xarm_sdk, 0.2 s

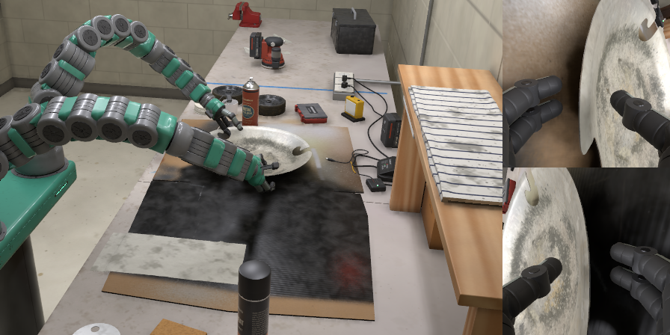R 818 194 48, 29 79 -55, 26 -61 -74, 42, tips 0 -30 146, 12 29 147, -12 29 147. L 672 535 46, 76 -34 -55, 26 -62 74, 41, tips 0 30 145, 12 -29 146, -12 -29 146. Camera 967 -1474 930, -11 88 -45, 99 13 3
right.set_servo_cartesian([818.3, 194.0, 48.1, -126.3, -22.6, -4.5])
right.set_gripper_position(281)
right.move_thumb(0.0, -30.0, 145.8)
right.move_index(11.5, 28.7, 146.8)
right.move_middle(-11.5, 28.9, 146.8)
left.set_servo_cartesian([672.3, 534.9, 45.7, 126.6, -22.8, 50.2])
left.set_gripper_position(279)
left.move_thumb(0.0, 29.9, 145.4)
left.move_index(11.5, -28.7, 146.3)
left.move_middle(-11.5, -28.6, 146.4)

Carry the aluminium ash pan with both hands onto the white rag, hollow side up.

right.set_servo_cartesian([816.5, 198.9, 43.1, -126.4, -22.6, -4.5])
right.move_thumb(0.0, -30.3, 145.9)
right.move_index(11.5, 28.8, 146.8)
right.move_middle(-11.5, 29.0, 146.8)
left.set_servo_cartesian([674.0, 530.2, 42.7, 126.6, -22.8, 50.1])
left.set_gripper_position(282)
left.move_thumb(0.0, 30.0, 145.4)
left.move_index(11.5, -28.5, 146.2)
left.move_middle(-11.5, -29.1, 146.8)
